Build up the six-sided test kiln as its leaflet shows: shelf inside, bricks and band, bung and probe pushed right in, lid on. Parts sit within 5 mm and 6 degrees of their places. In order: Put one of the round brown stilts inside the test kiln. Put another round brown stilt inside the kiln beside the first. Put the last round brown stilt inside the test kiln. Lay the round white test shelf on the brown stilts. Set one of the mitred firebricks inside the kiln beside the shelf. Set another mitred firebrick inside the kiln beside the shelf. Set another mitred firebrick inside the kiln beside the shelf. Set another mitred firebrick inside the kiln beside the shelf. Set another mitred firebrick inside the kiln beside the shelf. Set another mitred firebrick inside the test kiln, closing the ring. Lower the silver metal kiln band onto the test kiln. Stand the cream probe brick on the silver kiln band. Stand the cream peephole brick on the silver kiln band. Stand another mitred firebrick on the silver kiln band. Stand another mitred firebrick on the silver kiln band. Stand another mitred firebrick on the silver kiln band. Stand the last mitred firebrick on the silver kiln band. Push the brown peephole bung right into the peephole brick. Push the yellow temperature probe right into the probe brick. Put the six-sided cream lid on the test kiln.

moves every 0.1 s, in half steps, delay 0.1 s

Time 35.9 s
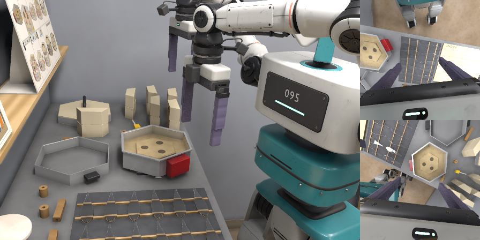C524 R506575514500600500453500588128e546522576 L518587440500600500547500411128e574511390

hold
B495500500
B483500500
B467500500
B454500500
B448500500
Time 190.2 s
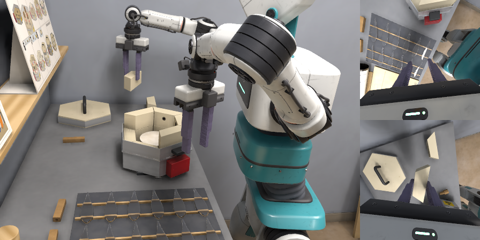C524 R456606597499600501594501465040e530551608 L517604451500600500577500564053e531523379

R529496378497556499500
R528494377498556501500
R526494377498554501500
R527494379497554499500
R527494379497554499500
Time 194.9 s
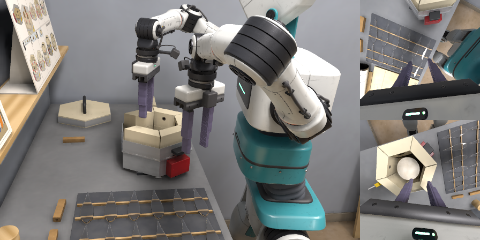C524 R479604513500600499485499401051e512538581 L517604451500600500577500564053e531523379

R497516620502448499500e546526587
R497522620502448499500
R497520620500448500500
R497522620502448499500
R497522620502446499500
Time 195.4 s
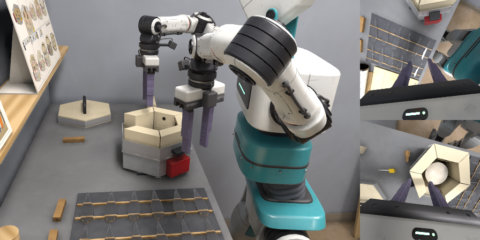C524 R478609546500600499534499406059e526547604 L517604452500600500577500564053e531523379

R497522620502446499500e560528553
R497520620501448502500
R496520618501448502500
R497522620502446499500
R497522620502446499500
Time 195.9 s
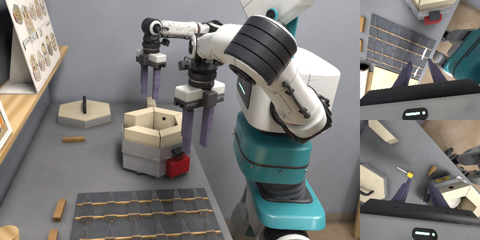C524 R477615579500600499576499435059e542556616 L517604451500600500577500564053e531523379

R496522618502448499500
R496522618503448501500
R497520620501446502500e526508511
R495520621500446500500
R494524619503446501500
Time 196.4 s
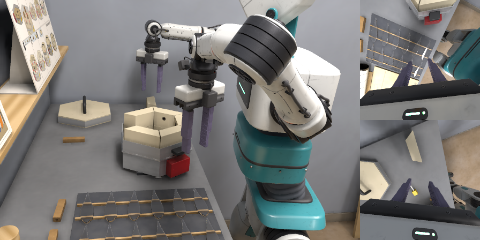C524 R476621612500600499598499479059e550560620 L517604451500600500577500564053e531523379

R495528616503448501500
R497538600503456501500
R498556570503468501500
R497558540503480501500
R495544515
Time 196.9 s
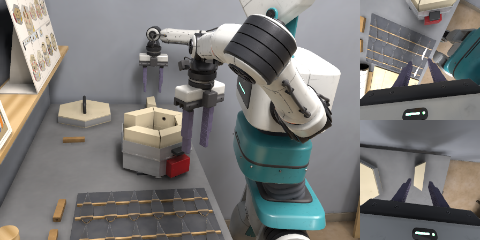C524 R475633635500600500599500514059e548563620 L517604452500600500577500564053e531523379

R496526501
hold
R500502500500500500500
hold
hold
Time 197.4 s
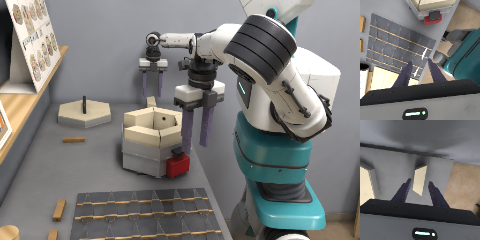C524 R475636636500600500599500515059e548564620 L517604451500600500577500564053e531523379

R497510499
R495524498
R495538498
R497544499
R500536500
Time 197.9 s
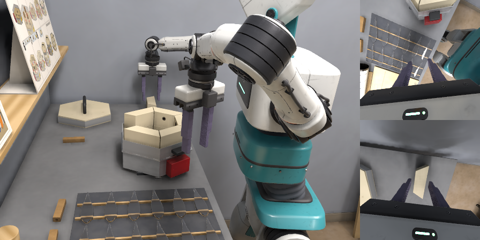C524 R474644635500600500599500515059e546566619 L517604451500600500577500564053e531523379

R500524500
R500512500
hold
hold
R500498500500500500460
R498498501500500500460
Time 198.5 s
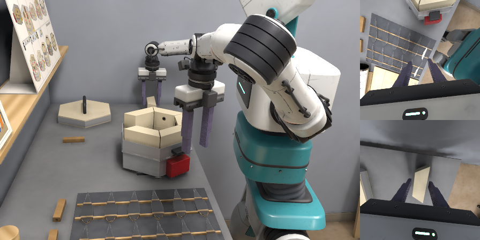C524 R474647635500600500599500515059e546567619 L517604451500600500577500564053e531523379

R498500501500500500460
R499500498500500500460
R500500500500500500490
R500500500500500500490
R500500500500500500490
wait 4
R500488500
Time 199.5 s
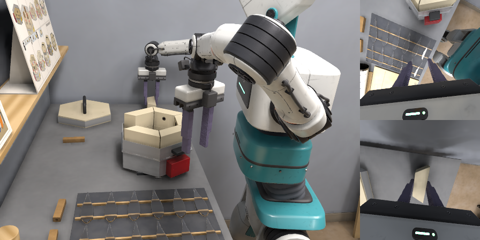C524 R474647635500600500599500515040e546567619 L517604451500600500577500564053e531523379

R500472500
R500442500e506478500
R499416498500502500500
R498396490500508500500
R499390477500516500500
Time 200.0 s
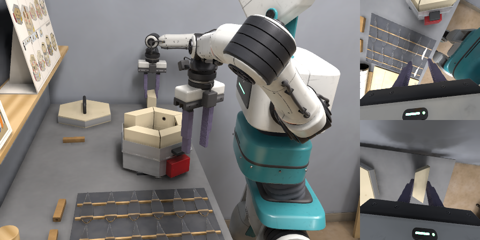C524 R474632635500600500599500514040e548562619 L517604451500600500577500564053e531523379

R496402448500538500500
R493422419499560498500
R492450400499574498500
R491474392500580500500
R490484390500584500500e485482491
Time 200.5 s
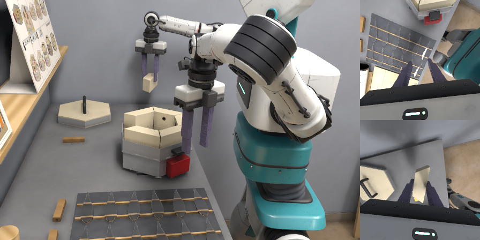C524 R472612616500600501593500464040e546557618 L517604451500600500577500564053e531523379

R492484389498584501500
R491484387498584501500
R491484387498584501500
R492484389500584500500
R492484389500584500500
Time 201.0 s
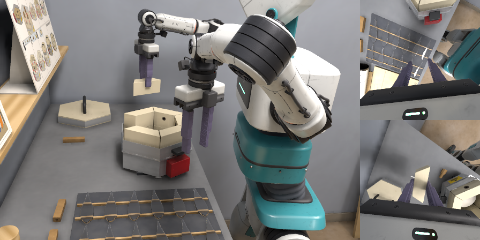C524 R470607585500600501540501408040e537552613 L517604451500600500577500564053e531523379

R492484389498586501500e456474466
R492484389498586501500e453468458
R490484390500584500500e453466452
R490484390500584500500
R492484389498584501500
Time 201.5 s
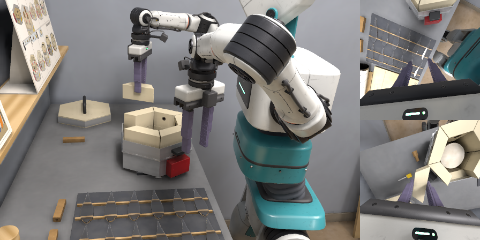C524 R468603555500600501462501408040e524544600 L517604451500600500577500564053e531523379

R492482389499584503500
R493482391501584502500
R492486393500582500500
R492498406498574501500
R494512425498558501500e478484444
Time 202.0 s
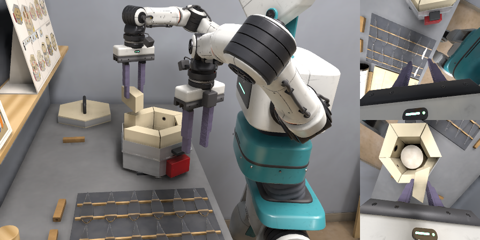C524 R466599525500600501408501462040e512537581 L517604451500600500577500564053e531523379

R497522456498534501500
R500524485501514502500
R500514500
R500504500
R500500500
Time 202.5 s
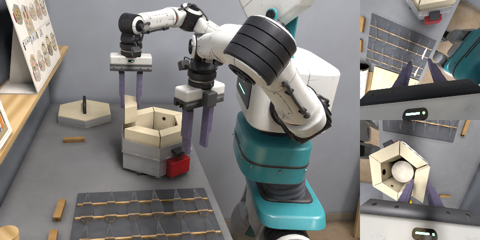C524 R465604517500600501401500483040e510536577 L517604452500600500577500564053e531523379

hold
hold
R500508500498500501500
R499520498
R499532498
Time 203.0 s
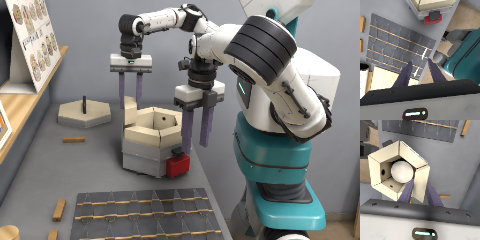C524 R465606516499600500401499483040e510537577 L517604451500600500577500564053e531523379

R499540498
R500544500
R500542500
R502538499
R502532499
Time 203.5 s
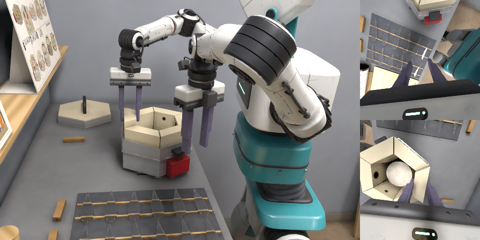C524 R465618516499600500401499483040e508542578 L517604451500600500577500564053e531523379

R500524500
R500516500
R500506500
hold
hold
R500502500500498500510
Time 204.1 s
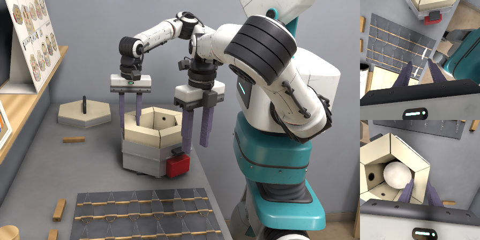C524 R465622516499600500401499483040e507544578 L517604451500600500577500564053e531523379

R500502500500498500508
hold
hold
R500492500
R500480500
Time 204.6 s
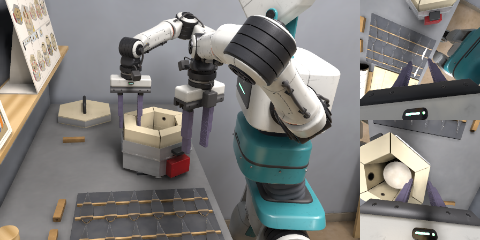C524 R465621516500600500402499482048e507544578 L517604451500600500577500564053e531523379

R501456504500498500500
R506428509500494500500
R518420527501476502500
R536432557500446504500
R551458579500426504500
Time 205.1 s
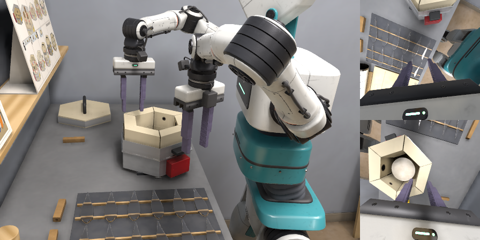C524 R469605523497600499408497462048e514538585 L517604451500600500577500564053e531523379

R557488587502418506500
R557508589503414507500e571526590
R560514590505414507500e581532588
R560514590505414507500e587542582
R557516589507414506500e589550572
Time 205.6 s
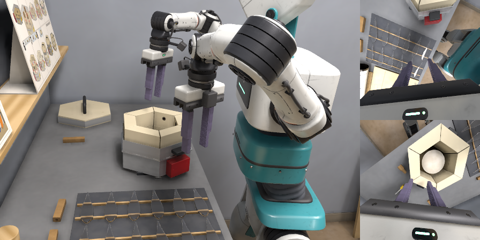C524 R485605547491600497464494407048e535546610 L517604451500600500577500564053e531523379

R556530585507416508500e596556563
R554556582509422507500
R542584563508440503500
R523608536505464502500
R509614516503484501500
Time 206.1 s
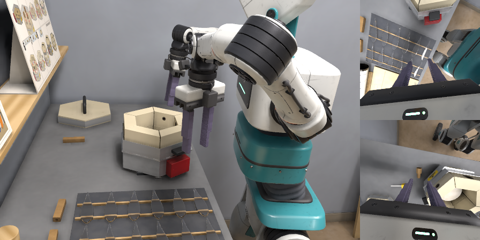C524 R497623565486599496525499403048e558562622 L517604452500600500577500564053e531523379

R504606505
R502582499
R500552500
R498528501
R500510500
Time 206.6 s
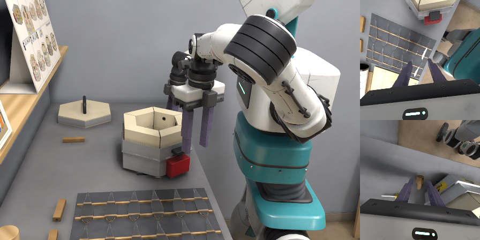C524 R498643566487599496527500404048e558566623 L517604451500600500577500564053e531523379

hold
hold
hold
hold
R496512500
R493526499
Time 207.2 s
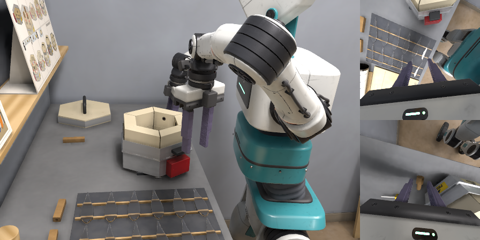C524 R497644566486599496526500404048e558566622 L517604451500600500577500564053e531523379

R493542499
R493548499e481500495
R495540498
R496526500
R498512501
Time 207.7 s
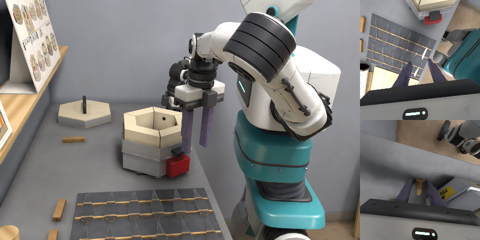C524 R496654565487599496526500404048e553566621 L517604451500600500577500564053e531522379

hold
hold
R500500500500498500460
R500500500500498500460
R500500500500500500460
R500500500500502500467
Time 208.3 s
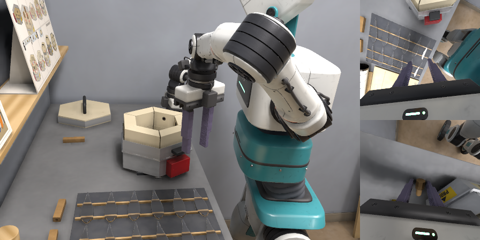C524 R496654565487599496527500404028e553566621 L517604451500600500577500564053e531522379

hold
hold
hold
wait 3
R500488500
R500476504
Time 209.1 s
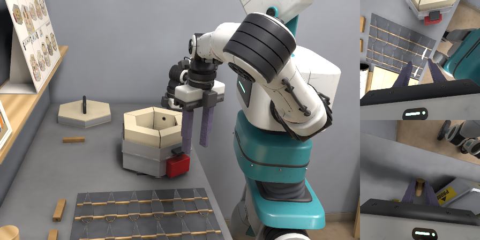C524 R496653566487599496526500404028e554566621 L517604451500600500577500564053e531522379

R491466525500504500500
R482464551500508500500
R476476568500510500500
R475492572500512500500
R481500555500510500500
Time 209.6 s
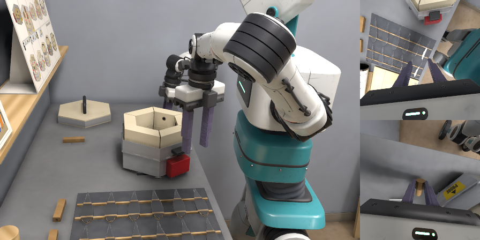C524 R491647579486599497519499402028e561566623 L517604451500600500577500564053e531522379

R488500535
R494500517503502501500
hold
hold
hold
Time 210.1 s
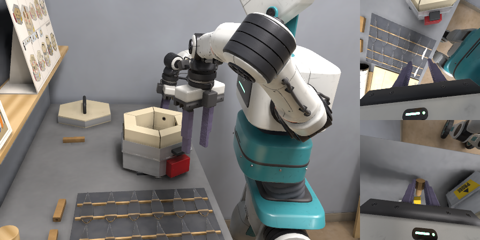C524 R489647584486599498517500401028e562566623 L517604451500600500577500564053e531522379

R499508498
R499520498
R500528500
R500530500
R500524500
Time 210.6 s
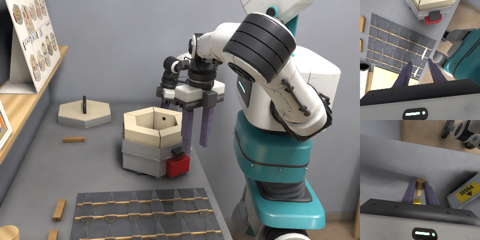C524 R489652584486599498517500401028e561567623 L517604451500600500577500564053e531522379

R500514500
R500506500
hold
hold
R500500500500500500515
hold
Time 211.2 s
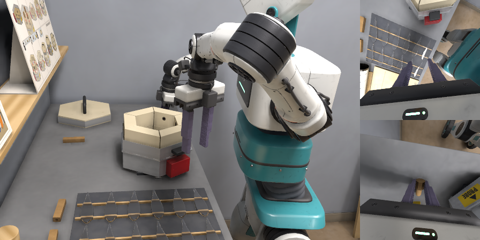C524 R489654584486599498517500401028e560567623 L517604451500600500577500564053e531522379

hold
hold
R500498500
R500488500
R500474500500500496500
R498458501504500477500
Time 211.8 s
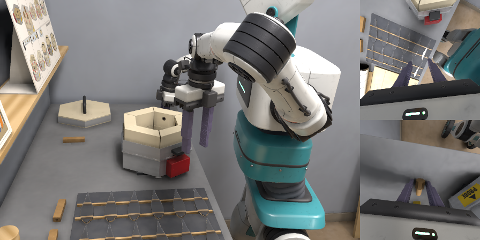C524 R489652584487599498517500401043e560567623 L517604451500600500577500564053e531522379

R496448501507500458504e410470476 Le502500499
R497458497507500454500e403466468
R497472499508500460500
R502488499504500477500
R500498500501500493500
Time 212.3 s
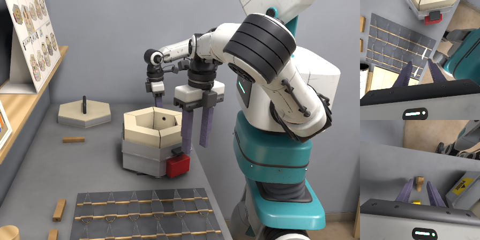C524 R488642584520598503517500401047e540561616 L517604451500600500577500564053e531522379

hold
hold
hold
hold
R503512501
R506526500
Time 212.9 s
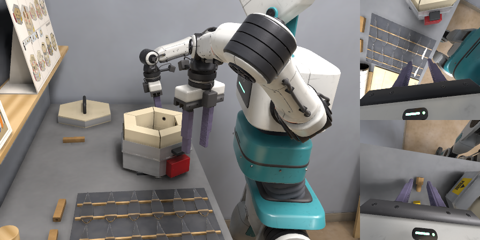C524 R489643584521598503517500401047e540561616 L517604451500600500577500564053e531522379

R509540501
R510548503
R508540503
R506526500
R502512499
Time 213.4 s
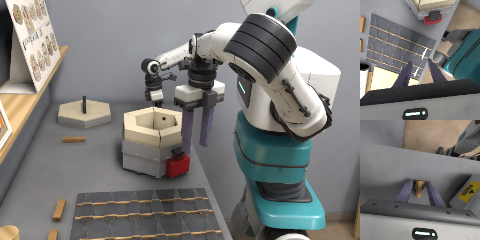C524 R491653584521598503517500401047e540564616 L517604451500600500577500564053e531522379

R500504500
hold
R500500500500500500460
R500498500500500500460
R500498500500500500460
R500500500500500500460
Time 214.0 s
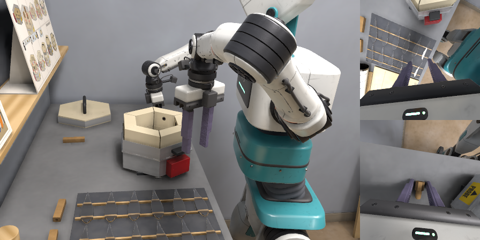C524 R491654584521598503517500401028e540565616 L517604451500600500577500564053e531522379

R500500500500500500490
R500500500500500500490
R500500500500500500490
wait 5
R500488500
R502470499
R506444493
R517424483
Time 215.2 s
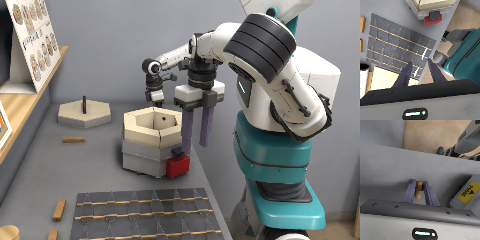C524 R491649584521598503517500401028e542563617 L517604451500600500577500564053e531522379

R538418461e523476508
R560426439
R574436427
R578444421
R579448419
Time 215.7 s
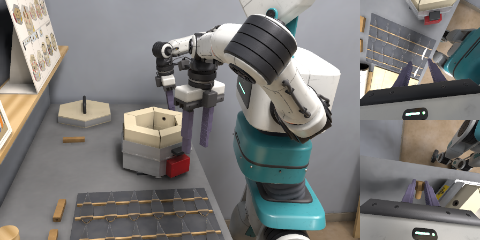C524 R505629570520598504517501401028e547558619 L517604451500600500577500564053e531523379

R581448418499498496500
R581448418e480464487
R581448418
R581450418
R576456416497500499500
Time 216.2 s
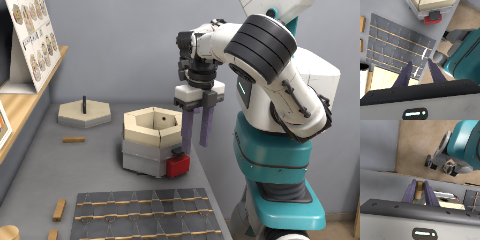C524 R528615548520598505518501402028e540548614 L517604451500600500577500564053e531523379

R556482413
R526514414e425458431
R488544438
R461560468
R462552487
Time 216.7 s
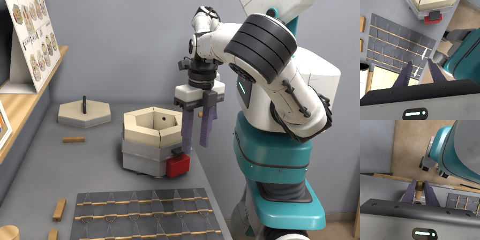C524 R534617529521598505518501402028e523542600 L517604451500600500577500564053e531522379

R475534493498500501500
R487516494
hold
hold
hold
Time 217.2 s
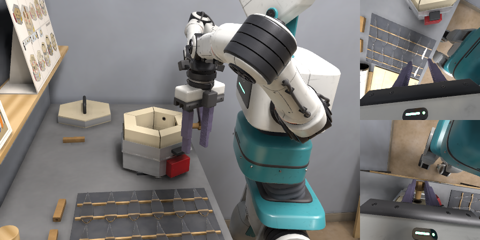C524 R530624527521598504518500402028e521545599 L517604451500600500577500564053e531522379

R496498500500500500509
R489496500
R487498499
R486500497
R486500497
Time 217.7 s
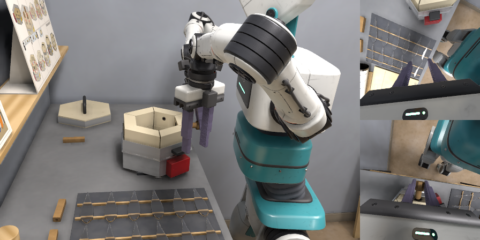C524 R527623527521598504518500402028e521545598 L517604451500600500577500564053e531522379

R486500497
R491500499
hold
hold
hold
R490500497
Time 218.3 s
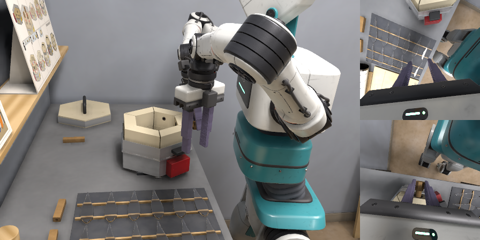C524 R525623527521598504518500402028e520545598 L517604451500600500577500564053e531522379

R481500497
R479500496
R479500496
R484500498
R490500497
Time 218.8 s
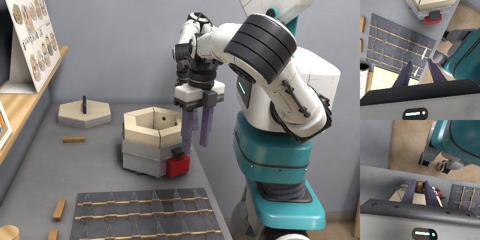C524 R520623526521598504518500402028e519546596 L517604451500600500577500564053e531522379

hold
hold
hold
R498500501500500500514
hold
R500500500
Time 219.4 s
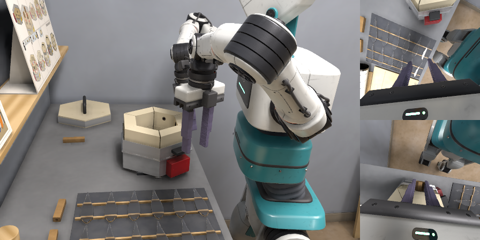C524 R519623526521598504518500402042e519546596 L517604451500600500577500564053e531522379

hold
R500492500
R500482500
R497462503500502500500e512480504
R493440509501506502500e523470508
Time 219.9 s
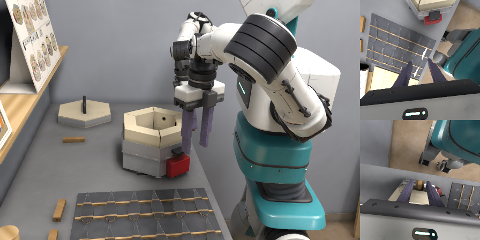C524 R519619526521598504518500402042e520543597 L517604451500600500577500564053e531522379

R474436526503520503500e532474520
R446448552507540506500
R426470573508554510500
R419492582509558511500
R417502583509560511500
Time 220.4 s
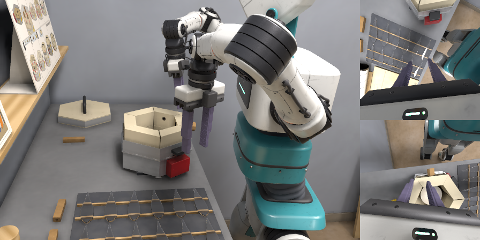C524 R504608541515599502479505402042e530542605 L517604452500600500577500564053e531523379

R413504584508562510500
R413506584508564510500
R413508584507564512500
R413508584505564513500e509504507
R413512584504562511500
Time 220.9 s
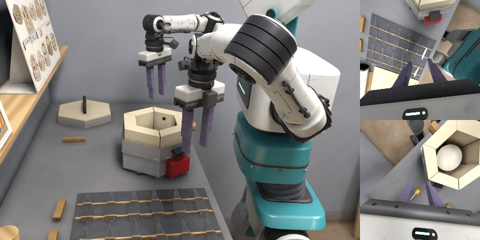C524 R481609564507600500427505432042e535545610 L517604451500600500577500564053e531523379

R419530578504556509500
R431560564502548510500
R451588545501536508500
R474608526502518506500
R491610510503506503500e489528500
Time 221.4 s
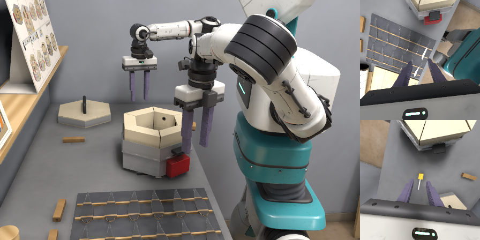C524 R465626579501600499407500464042e533552610 L517604451500600500577500564053e531523379

R498598501
R499574498
R499550498
R500526500
R500510500
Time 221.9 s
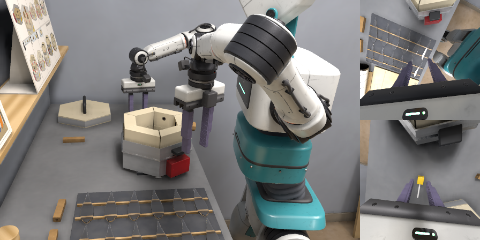C524 R465644579500600500406500465042e530557610 L517604451500600500577500564053e531523379

hold
hold
hold
R499510498
R497524499
R497538499500502500500
